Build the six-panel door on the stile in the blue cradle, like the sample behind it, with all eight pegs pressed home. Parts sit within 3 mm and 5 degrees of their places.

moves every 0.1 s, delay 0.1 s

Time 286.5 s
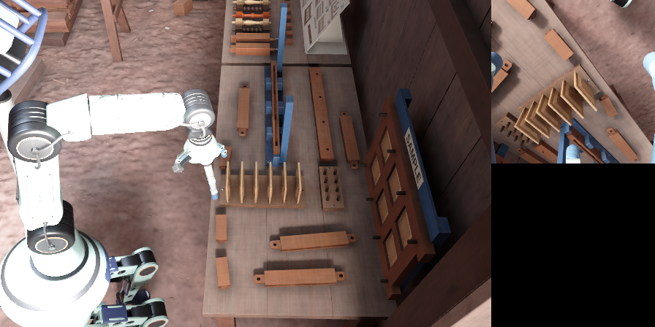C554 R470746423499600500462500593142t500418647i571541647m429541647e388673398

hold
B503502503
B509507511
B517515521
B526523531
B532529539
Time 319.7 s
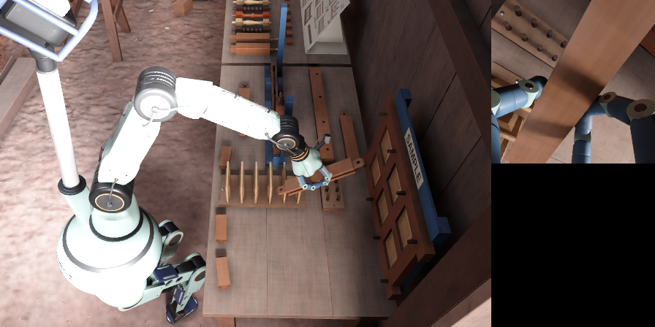C554 R555773439550587502509497400031t500464646i506516640m494516640e446682435

R499469534507497483500
R501470533507497483500
R503469534506497483500
R504468536506497483500
R504468538505497484500
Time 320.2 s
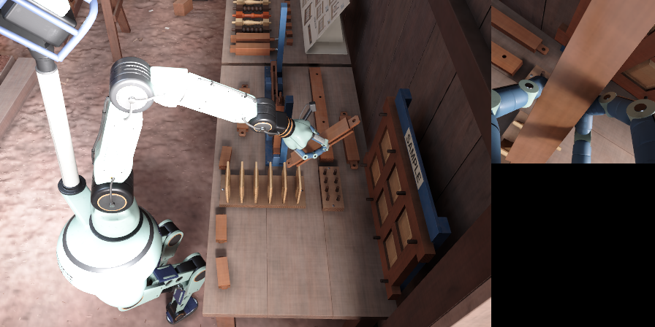C554 R556755458574566514515505401031t500464646i506516640m494517640e432677437

R503469540504496485500
R500469542503497485500
R496470543503498487500
R493470544502499488500
R489471545502499489500
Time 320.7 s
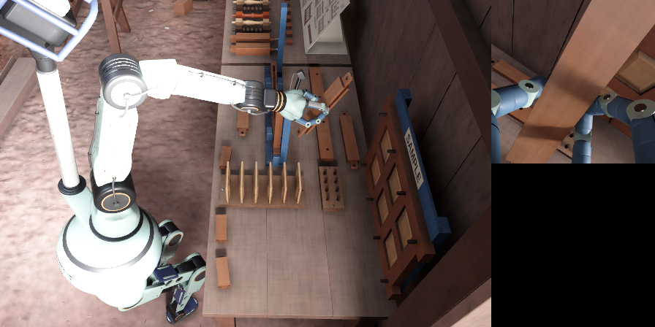C554 R556738479588542522521506402031t500464646i506516640m494517640e427675438

R486474546502499490500
R482480546501500492500
R478487546500501494500
R475498545499503495500
R473510543499505496500
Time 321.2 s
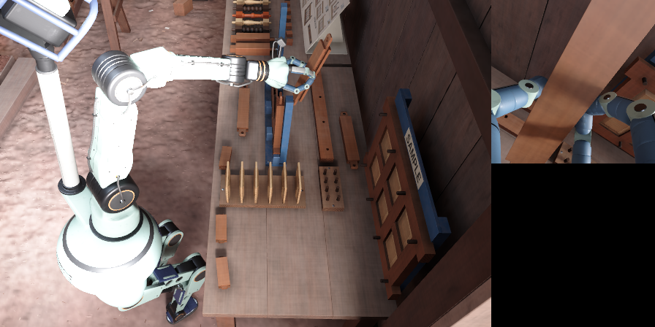C554 R546727504594528521521504402031t500464646i506516640m494517640e425675441

R475523538498507496500
R477535532497509496500
R480542527497509494500
R482545523498507491500
R483548521500505489500
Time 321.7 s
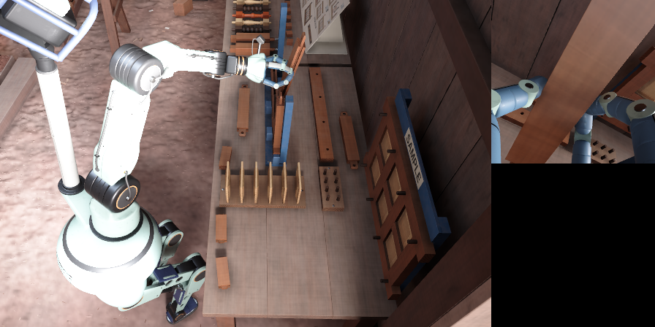C554 R534744522598519506506498400031t500464646i506516640m494517640e431681456

R484548519501502488500
R487543515501500490500
R490537510502499493500
R495528504501499496500
R499520501
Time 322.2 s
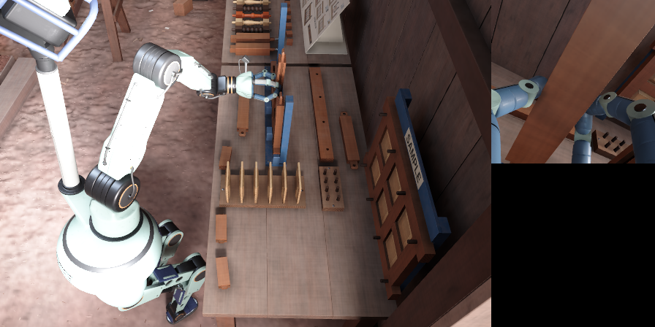C554 R526766530600502504504499400031t500464646i506516640m494517640e439697476

R500510500
hold
hold
hold
R500502499500500499500
R500505499501500498500
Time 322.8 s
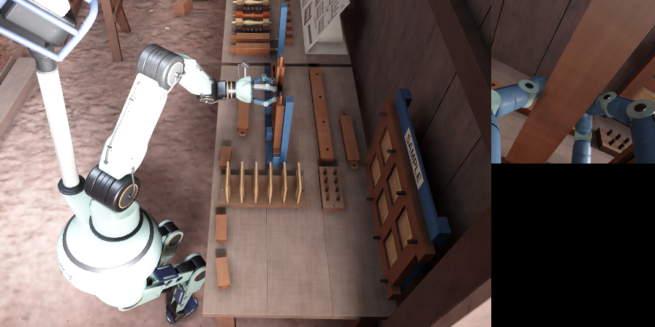C554 R526770530600501504504499400031t500464646i506516640m494517640e440700479

R500512500
R500517500500500499500
R500513502
R500505504
R499501504
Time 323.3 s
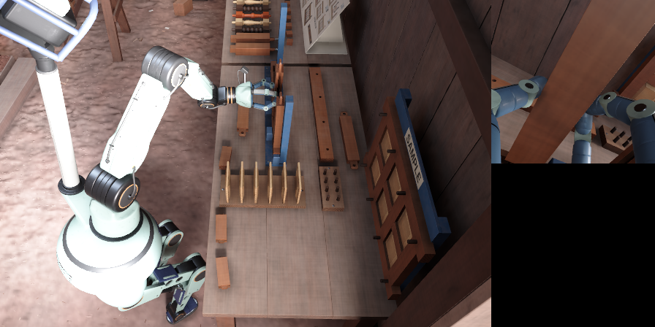C554 R526776530600499504504499400031t500464646i506516640m494517640e442704483

hold
R500501497
R500501493
R500501494
hold
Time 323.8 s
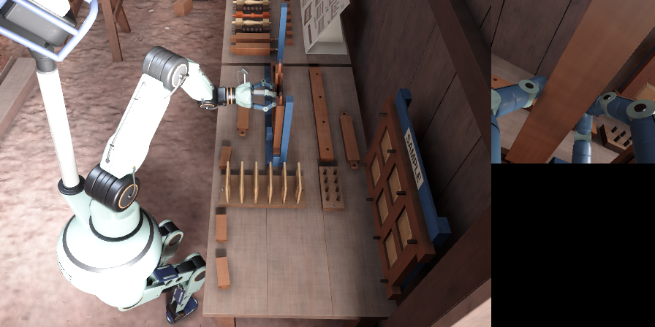C554 R526776530600499504504499400031t500464646i506517640m494516640e442705483

R500500503
R500501506
R500502504
R500503500
hold
